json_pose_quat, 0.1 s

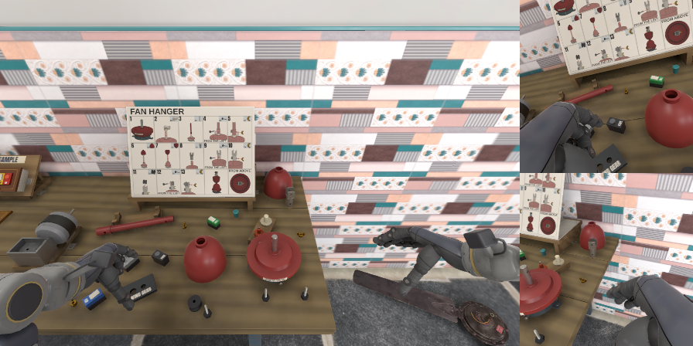R 418 -282 922, 0 57 -82, 100 0 0, 96, tips 15 -12 123, 21 106 124, 4 106 125, -13 107 122, -28 104 102. L 399 278 897, 14 -30 -94, -95 -32 -4, 72, tips 15 12 123, 15 -105 124, 6 -44 74, -10 -40 66, -21 -39 60. Base. Head 0 36. Camera 119 -1 1378, 81 0 -59, 0 -100 0
{"right": {"position": [0.418, -0.282, 0.922], "rotation": [0.213, -0.674, -0.675, -0.210], "gripper": 0.096, "thumb": [0.015, -0.012, 0.123], "index": [0.021, 0.106, 0.124], "middle": [0.004, 0.106, 0.125], "ring": [-0.013, 0.107, 0.122], "little": [-0.028, 0.104, 0.102]}, "left": {"position": [0.399, 0.278, 0.897], "rotation": [0.082, 0.800, -0.577, 0.147], "gripper": 0.072, "thumb": [0.015, 0.012, 0.123], "index": [0.015, -0.105, 0.124], "middle": [0.006, -0.044, 0.074], "ring": [-0.010, -0.040, 0.066], "little": [-0.021, -0.039, 0.060]}, "base": [0.000, 0.000, 0.000], "head": [0.002, 0.627]}

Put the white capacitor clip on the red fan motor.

{"left": {"position": [0.400, 0.281, 0.895], "rotation": [0.080, 0.807, -0.566, 0.147], "gripper": 0.066, "thumb": [0.015, 0.007, 0.125], "index": [0.015, -0.095, 0.126], "ring": [-0.010, -0.040, 0.067]}}
